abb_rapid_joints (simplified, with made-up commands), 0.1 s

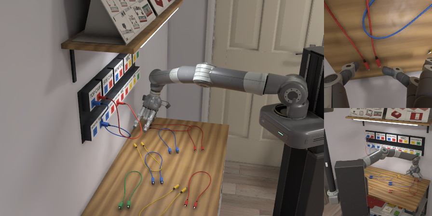R joints 38 85 -55 50 -87 -73 69, 490 -648 825, 19 -8 -98, 69 72 7, 61, tips 0 -64 176, 30 123 158, 0 20 160, -30 124 157. Torso joints 826. Base. Camera 1164 1232 1852, -34 -84 -42, -93 37 1
MoveAbsJ [38.0,84.6,-55.2,50.1,-86.6,-73.1,68.8], v10, fine, tool0;
g_MoveTo 60.9;
Set_thumb [0.0,-63.9,175.8];
Set_index [30.3,123.2,158.4];
Set_middle [0.0,20.3,160.0];
Set_ring [-30.3,124.1,157.1];
Set_torso [826.1];
Set_base [0.0,0.0,0.0];

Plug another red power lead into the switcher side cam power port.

MoveAbsJ [37.4,84.3,-55.4,51.4,-86.3,-72.1,67.6], v60, fine, tool0;
g_MoveTo 53.7;
Set_thumb [0.0,-55.8,175.8];
Set_index [30.3,124.5,157.3];
Set_middle [0.0,21.4,160.6];
Set_ring [-30.3,124.5,156.8];
